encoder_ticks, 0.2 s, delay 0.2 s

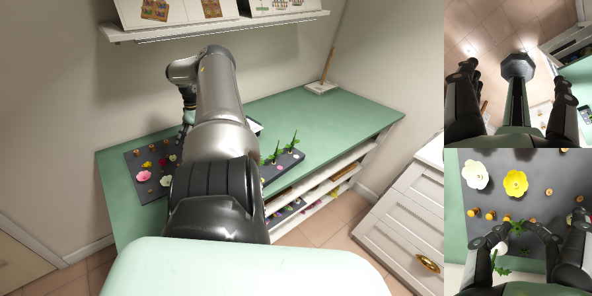R joints -12 102 -30 54 -67 35 6, 228 -810 77, -7 6 -100, 62 78 0, 19, tips 0 -21 146, 23 92 138, 0 16 146, -23 95 136. L joints 137 13 -114 99 -71 44 -96, 484 32 333, 0 0 -100, 0 -100 0, 126, tips 0 76 145, 23 -74 147, 0 -74 147, -23 -74 147. Torso joints 667. Base. Head -86 41. Camera 60 -89 642, 5 -75 -65, -100 -7 0
1910,3211,1707,2657,1286,2442,2113,19,0,-21,146,23,92,138,0,16,146,-23,95,136,3612,2192,751,3172,1241,2546,952,126,0,76,145,23,-74,147,0,-74,147,-23,-74,147,667,0,0,2048,1071,2511

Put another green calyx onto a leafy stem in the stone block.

2128,3310,1413,2845,1410,2444,1957,4,0,-17,145,23,92,138,0,11,145,-23,97,135,3611,2192,751,3173,1242,2544,953,126,0,76,145,23,-74,147,0,-74,147,-23,-74,147,668,0,0,2048,1072,2511
